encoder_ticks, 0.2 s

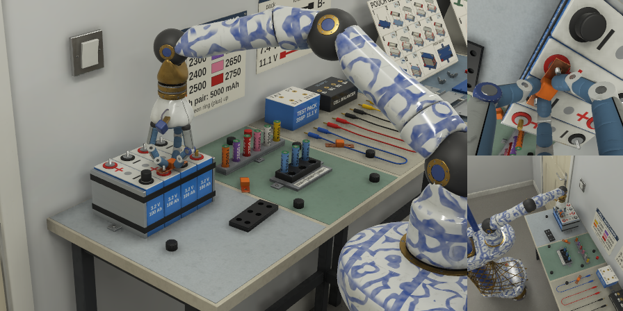R joints 18 58 46 62 -40 74 27, 657 41 135, 1 0 -100, 100 -6 1, 17, tips 0 -14 144, 16 8 145, -16 8 145. Torso joints 580. Base. Camera -322 1180 853, 53 -73 -43, -81 -59 2
2251,2711,2577,2750,1595,2892,2356,17,0,-14,144,16,8,145,-16,8,145,580,0,0,2048

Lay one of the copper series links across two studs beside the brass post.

2250,2713,2577,2748,1594,2893,2356,3,0,-7,141,1,3,138,-2,3,138,580,0,0,2048
